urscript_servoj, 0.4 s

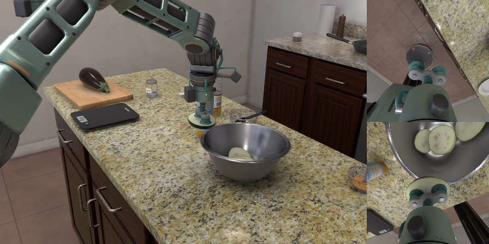R joints 127 4 -33 79 -35 -46 57, 607 -425 143, 1 -1 -100, -80 -59 0, 0. L joints 152 -8 57 82 53 -66 5, 455 -52 363, 0 0 -100, 0 -100 0, 40. Torso joints 728. Camera -265 -697 540, 86 32 -40, 35 -94 0
servoj([2.2122, 0.0691, -0.5769, 1.3716, -0.6135, -0.8020, 0.9864]) # right
rq_move(255) # right
servoj([2.6570, -0.1440, 0.9936, 1.4392, 0.9233, -1.1559, 0.0839]) # left
rq_move(0) # left
set_torso([0.728])

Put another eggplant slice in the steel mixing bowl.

servoj([2.0955, 0.2667, -0.6046, 1.1521, -0.6250, -0.8599, 0.9006]) # right
servoj([2.6572, -0.1444, 0.9921, 1.4378, 0.9232, -1.1578, 0.0825]) # left
